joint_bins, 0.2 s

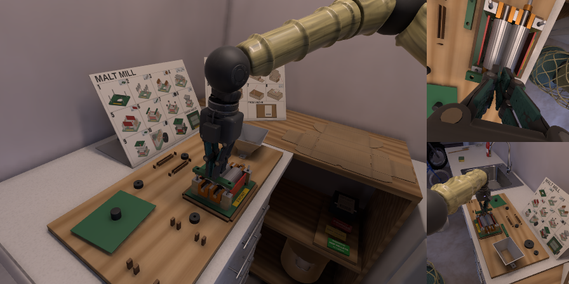R joints 126 32 56 106 -63 -71 -29, 710 -90 1037, -1 0 -100, -100 3 1, 5. Torso joints 611. Base. Camera 519 312 1363, 40 -77 -50, -86 -50 9

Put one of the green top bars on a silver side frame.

127 127 126 129 126 131 130 0 128 128 128 128
